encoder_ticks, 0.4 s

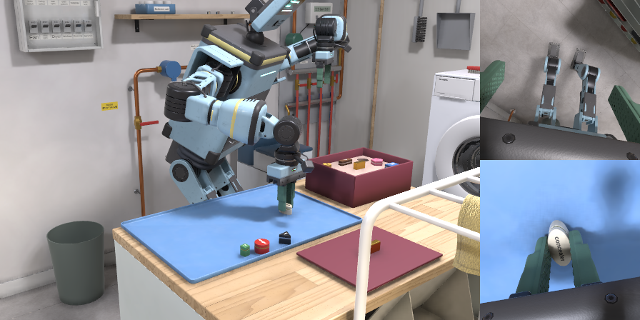R joints 89 85 -74 93 -93 80 30, 419 -567 30, 0 0 -100, -37 -93 0, 21. L joints 139 38 -82 125 -62 97 -90, 342 128 271, 0 0 -100, 0 -100 0, 110. Torso joints 420. Base. Camera 792 -1782 535, -37 88 -29, 92 39 0
3062,3012,1201,3107,992,2958,2387,21,3624,2477,1112,3469,1341,3149,1026,110,420,0,0,2048

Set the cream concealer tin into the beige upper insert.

3132,2975,1243,3155,992,3069,2283,15,3623,2477,1111,3469,1341,3149,1025,110,421,0,0,2048
